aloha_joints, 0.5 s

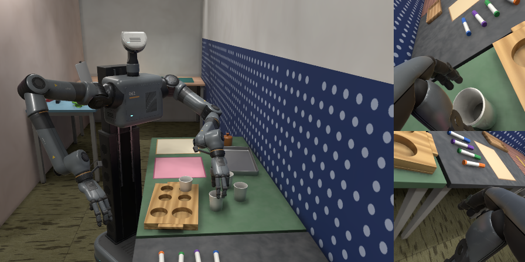R joints -35 110 -19 112 -23 -8 126, 417 -440 56, 0 0 -100, 100 0 0, 96, tips 17 -13 122, 29 106 123, 6 107 125, -18 107 121. L joints 56 30 -64 84 42 -54 36, 655 -22 93, 0 0 -100, -85 52 0, 80, tips 16 2 124, 28 -95 125, 6 -95 125, -13 -41 67. Torso joints 665. Base. Camera 1403 -943 736, -65 69 -31, 72 69 2
[0.969, 0.518, -1.114, 1.458, 0.731, -0.949, 0.625, 0.84, 0.016, 0.002, 0.124, 0.028, -0.095, 0.125, 0.006, -0.095, 0.125, -0.013, -0.041, 0.067, -0.608, 1.923, -0.339, 1.949, -0.410, -0.135, 2.199, 1.00, 0.017, -0.013, 0.122, 0.029, 0.106, 0.123, 0.006, 0.107, 0.125, -0.018, 0.107, 0.121, 0.665, 0.000, 0.000, 0.000]

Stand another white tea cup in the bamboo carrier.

[0.943, 0.485, -1.133, 1.399, 0.700, -0.899, 0.621, 0.82, 0.016, 0.000, 0.124, 0.028, -0.094, 0.125, 0.006, -0.094, 0.125, -0.013, -0.041, 0.066, -0.608, 1.923, -0.339, 1.949, -0.410, -0.135, 2.199, 1.00, 0.017, -0.013, 0.122, 0.029, 0.106, 0.124, 0.006, 0.107, 0.125, -0.018, 0.107, 0.121, 0.665, 0.000, 0.000, 0.000]
